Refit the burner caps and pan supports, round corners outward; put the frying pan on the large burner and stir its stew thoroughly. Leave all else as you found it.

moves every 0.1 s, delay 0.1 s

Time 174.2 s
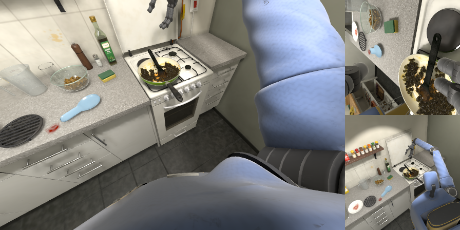C555 R479557473439564453552577537096t500440677i515558678m485558678e557500381

hold
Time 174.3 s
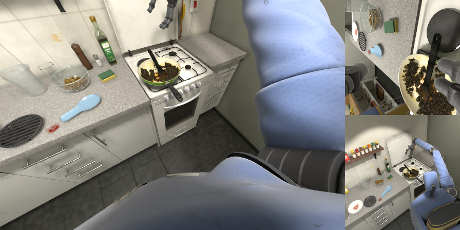C555 R479557473439564453552577537096t500440677i515558678m485558678e557500381

done
